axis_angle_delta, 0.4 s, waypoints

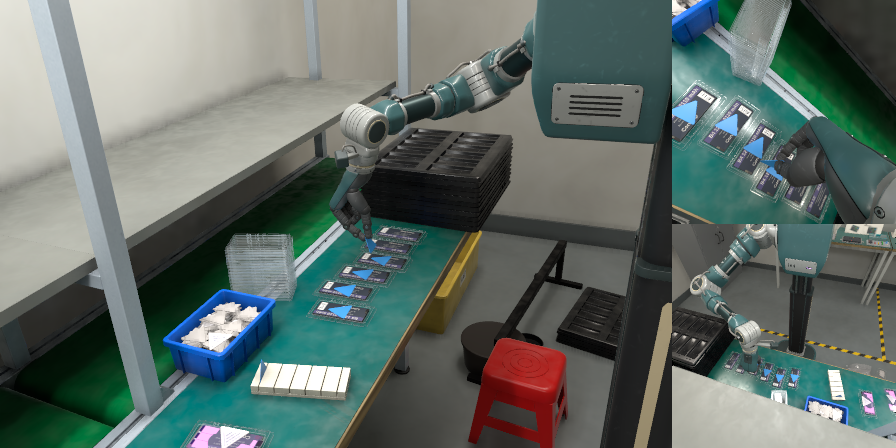R 436 -75 81, -46 -1 -89, 89 0 -46, 0, tips 15 41 124, 17 53 125, 7 45 64, -10 42 57, -22 41 52. Base. Camera 9 900 598, 41 -81 -42, -90 -42 -6

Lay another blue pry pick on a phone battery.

position: 0.3 -9.0 -1.5; rotation: -0.15 0.88 -0.46 8.3; thumb: 0.0 0.6 -0.2; index: 0.1 -0.6 -0.2; ring: 0.0 -0.1 0.0; little: 0.1 0.0 0.0
base: 0.0 0.0 0.0
